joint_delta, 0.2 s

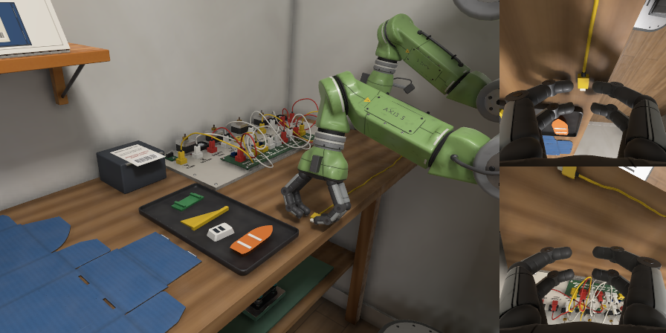R joints 3 -44 79 85 69 -150 -47, 403 -184 89, 13 11 -99, -34 94 6, 27, tips 19 -22 131, 18 21 131, -18 21 130, -18 -21 131. L joints -4 -59 71 93 33 -136 57, 301 259 9, -3 31 -95, -99 -11 0, 24, tips 18 20 130, 18 -20 130, -18 -20 130, -18 20 130. Torso joints 643. Base. Camera -28 831 416, 60 -69 -41, -75 -66 1

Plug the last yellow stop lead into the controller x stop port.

R500500500500500500500499t500500500i500500501m500500500r500501500 L499505490498493512496501t500500500i500500500m500500500r500500500 B500500500
